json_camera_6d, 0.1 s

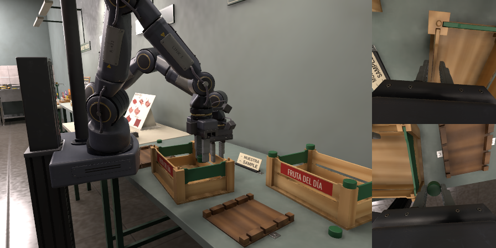R 50 100 818, 3 98 20, 44 16 -88, 31. L 120 131 1011, 3 98 19, -92 10 -37, 24. Base. Camera 433, -3 -98 -20
{"right": {"position": [0.050, 0.100, 0.818], "rotation": [0.896, -0.111, 0.429, 0.443, 0.163, -0.882], "gripper": 0.031}, "left": {"position": [0.120, 0.131, 1.011], "rotation": [0.380, 0.167, -0.910, -0.925, 0.097, -0.368], "gripper": 0.024}, "base": [0.000, 0.000, 0.000]}

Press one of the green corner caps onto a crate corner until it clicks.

{"right": {"position": [0.051, 0.100, 0.819], "rotation": [0.896, -0.110, 0.431, 0.444, 0.164, -0.881], "gripper": 0.000}, "left": {"position": [0.119, 0.105, 1.007], "rotation": [0.380, 0.167, -0.910, -0.925, 0.097, -0.368], "gripper": 0.024}, "base": [0.000, 0.000, 0.000]}
